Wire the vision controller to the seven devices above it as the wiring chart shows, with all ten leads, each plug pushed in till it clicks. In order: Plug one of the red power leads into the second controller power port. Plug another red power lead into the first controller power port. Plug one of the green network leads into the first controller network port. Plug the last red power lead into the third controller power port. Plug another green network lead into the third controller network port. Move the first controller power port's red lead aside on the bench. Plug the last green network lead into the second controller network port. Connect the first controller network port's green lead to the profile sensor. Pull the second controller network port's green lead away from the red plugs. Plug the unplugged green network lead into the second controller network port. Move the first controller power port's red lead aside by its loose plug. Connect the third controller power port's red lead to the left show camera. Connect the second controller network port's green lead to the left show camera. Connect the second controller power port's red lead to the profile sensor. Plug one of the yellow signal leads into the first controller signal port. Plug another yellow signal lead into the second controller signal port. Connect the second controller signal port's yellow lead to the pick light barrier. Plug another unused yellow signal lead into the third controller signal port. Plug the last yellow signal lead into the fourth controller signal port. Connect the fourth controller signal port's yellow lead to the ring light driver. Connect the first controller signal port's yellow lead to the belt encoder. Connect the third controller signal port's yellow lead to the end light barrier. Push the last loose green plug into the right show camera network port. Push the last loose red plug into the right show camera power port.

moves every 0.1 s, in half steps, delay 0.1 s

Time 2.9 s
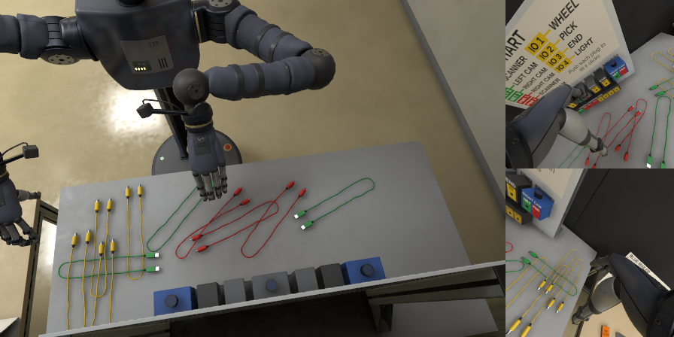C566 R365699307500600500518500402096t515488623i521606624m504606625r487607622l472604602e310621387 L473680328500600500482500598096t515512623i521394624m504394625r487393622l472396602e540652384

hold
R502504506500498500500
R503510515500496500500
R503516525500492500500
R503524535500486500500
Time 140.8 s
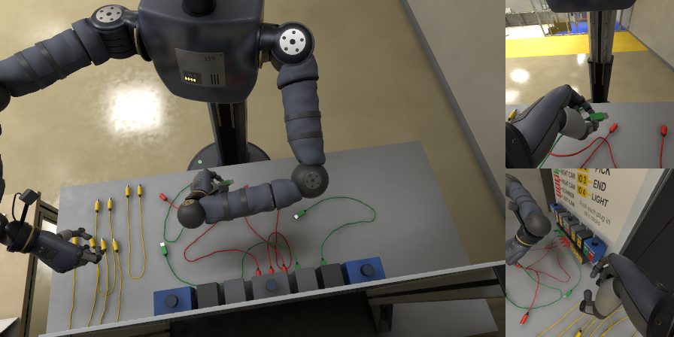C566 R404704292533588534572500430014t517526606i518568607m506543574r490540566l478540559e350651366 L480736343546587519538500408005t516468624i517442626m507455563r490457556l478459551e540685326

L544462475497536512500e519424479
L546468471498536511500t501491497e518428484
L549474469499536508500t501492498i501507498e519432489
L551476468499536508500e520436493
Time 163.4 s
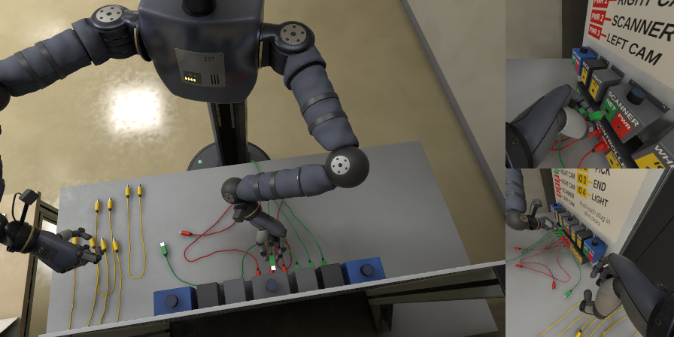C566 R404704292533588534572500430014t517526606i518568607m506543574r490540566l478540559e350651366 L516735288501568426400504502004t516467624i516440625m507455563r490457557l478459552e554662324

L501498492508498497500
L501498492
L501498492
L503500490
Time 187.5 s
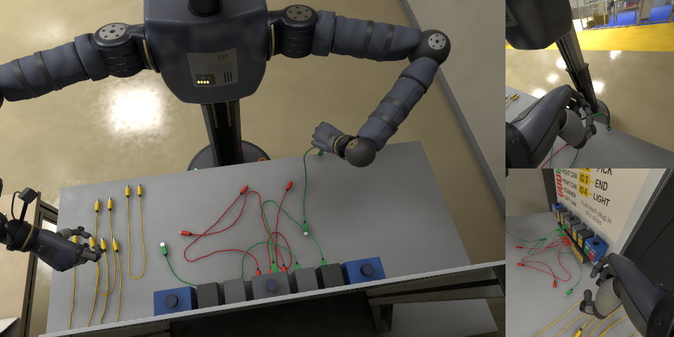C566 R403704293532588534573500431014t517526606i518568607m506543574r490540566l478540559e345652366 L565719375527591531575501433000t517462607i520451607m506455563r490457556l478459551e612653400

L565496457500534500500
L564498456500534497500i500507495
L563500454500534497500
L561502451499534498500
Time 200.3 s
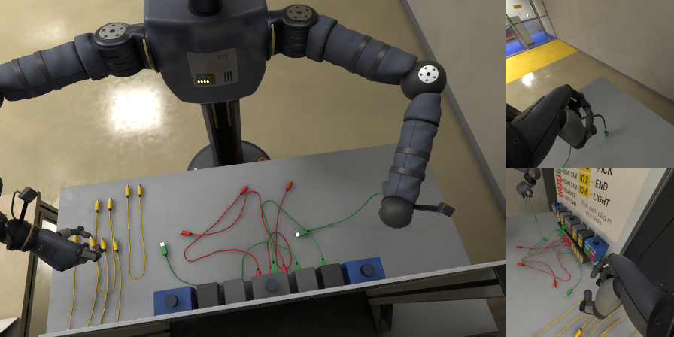C566 R403704293532588534573500431014t517526606i518568607m506543574r490540566l478540559e345652366 L613720324544590492482500402000t517462607i520451607m506455563r490457556l478459551e601650373

hold
hold
hold
hold
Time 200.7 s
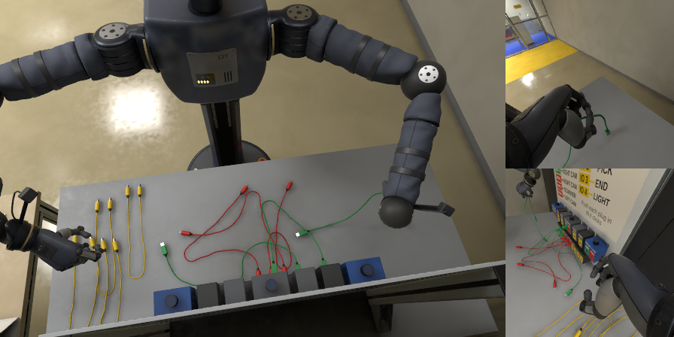C566 R403704293532588534573500431014t517526606i518568607m506543574r490540566l478540559e345652366 L613720324544590492482500402000t517462607i520451607m506455563r490457556l478459551e601650373

hold
hold
hold
hold
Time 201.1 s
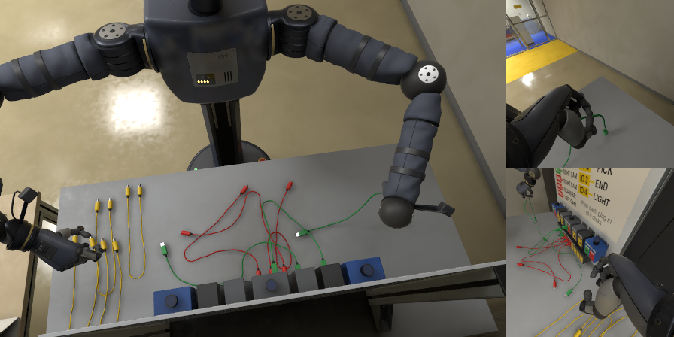C566 R403704293532588534573500431014t517526606i518568607m506543574r490540566l478540559e345652366 L613720324544590492482500402000t517462607i520451607m506455563r490457556l478459551e601650373

hold
hold
hold
hold
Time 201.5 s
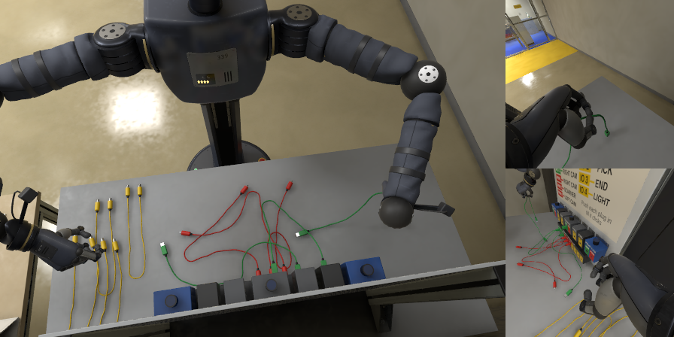C566 R403704293532588534573500431014t517526606i518568607m506543574r490540566l478540559e345652366 L613720324544590492482500402000t517462607i520451607m506455563r490457556l478459551e601650373

hold
hold
hold
hold
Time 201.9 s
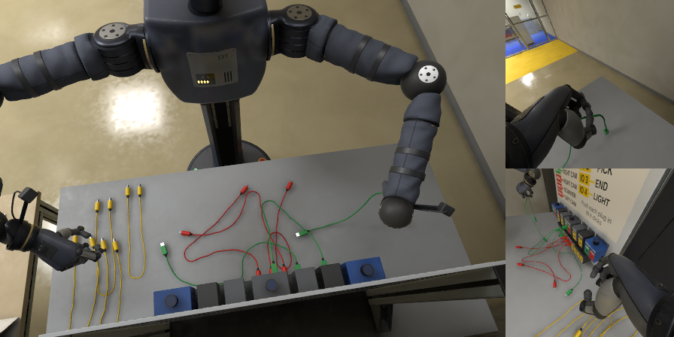C566 R403704293532588534573500431014t517526606i518568607m506543574r490540566l478540559e345652366 L613720324544590492482500402000t517462607i520451607m506455563r490457556l478459551e601650373

hold
hold
hold
hold
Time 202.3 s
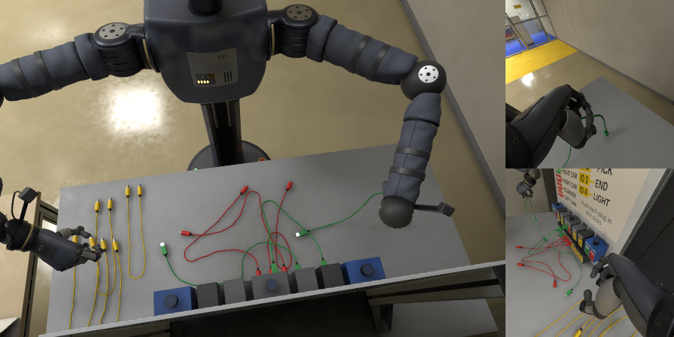C566 R403704293532588534573500431014t517526606i518568607m506543574r490540566l478540559e345652366 L613720324544590492482500402000t517462607i520451607m506455563r490457556l478459551e601650373

hold
hold
hold
L517498503496498498500e504492509
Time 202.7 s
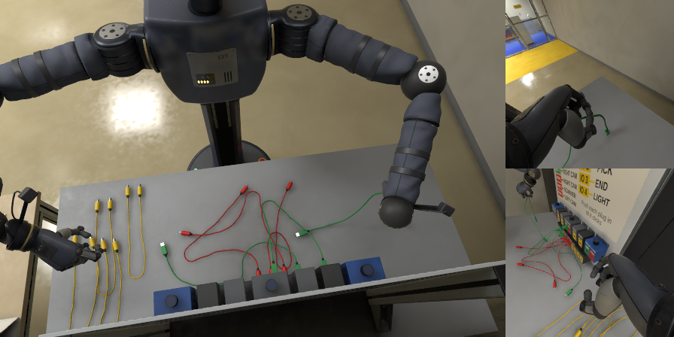C566 R403704293532588534573500431014t517526606i518568607m506543574r490540566l478540559e345652366 L613720324544590492482500402000t517462607i520451607m506455563r490457556l478459551e601650373

L535498507491496494500
L553498511487496489500
L565496514485498486500
L571496515485496483500
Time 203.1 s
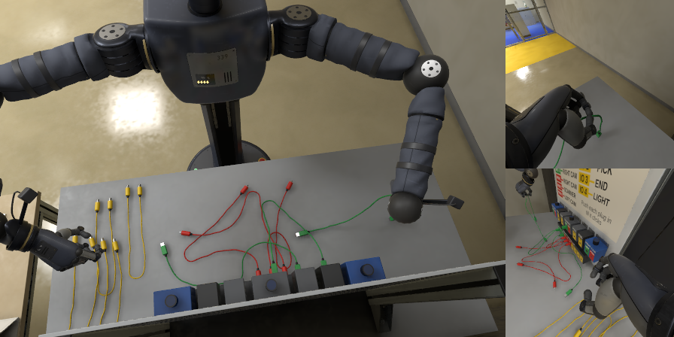C566 R403704293532588534573500431014t517526606i518568607m506543574r490540566l478540559e345652366 L624719326550585486484493402000t517462607i520451607m506455563r490457556l478459551e604649379

L571498515485496483500
L571498512484496485500
L571498512485496486500
L571500512487494485500e508498521
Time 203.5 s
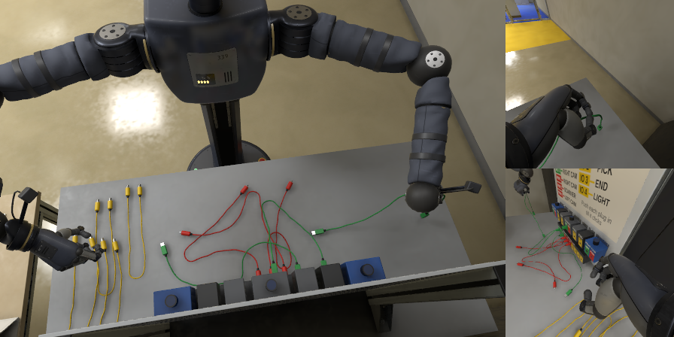C566 R403704293532588534573500431014t517526606i518568607m506543574r490540566l478540559e345652366 L638718328559578479486484402000t517462607i520451607m506455563r490457556l478459551e607650384

L565506512487494485500
L533524511492496486500
L494544512501496487500
L463546507506498491500
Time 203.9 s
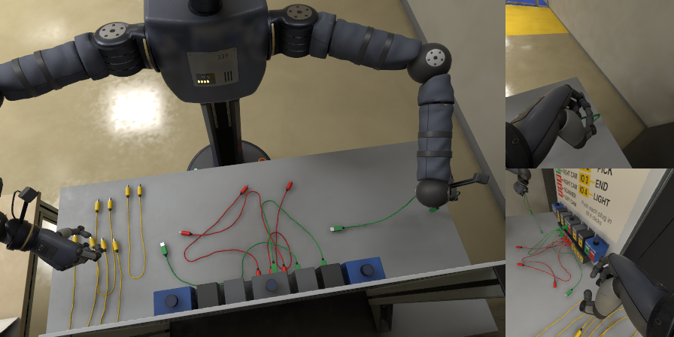C566 R404704293532588534573500431014t517526606i518568607m506543574r490540566l478540559e345652366 L648723331569569477488479403000t517462607i520451607m506455563r490457556l478459551e608652386

L445544506509502499500
L442546513511504505500
L448548521512508506500
L458550528513510511500
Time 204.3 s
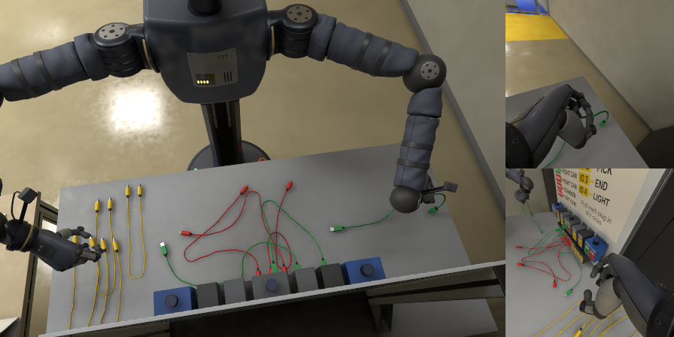C566 R403704293532588534573500431014t517526606i518568607m506543574r490540566l478540559e345652366 L637732333568571480486485402000t517462607i520451607m506455563r490457556l478459551e607655383

L466550535512512513500
L474550542513516515500
L479552545515518517500
L481552549515518517500
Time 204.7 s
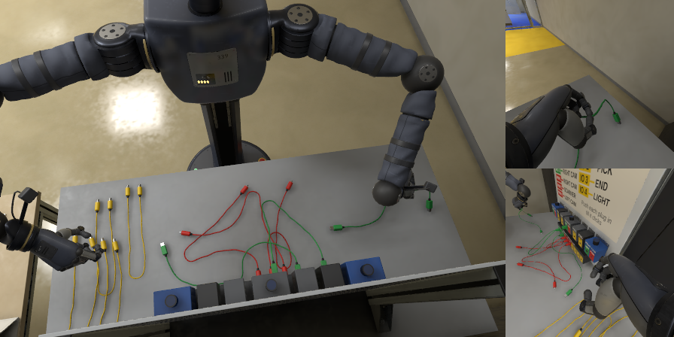C566 R403704293532588534573500431014t517526606i518568607m506543574r490540566l478540559e345652366 L629745342557580481475495403000t517462607i520451607m506455563r490457556l478459551e608659386

L485550551511518515500
L488550551508518511500
L492550550509516509500
L495552554508516507500e509524536
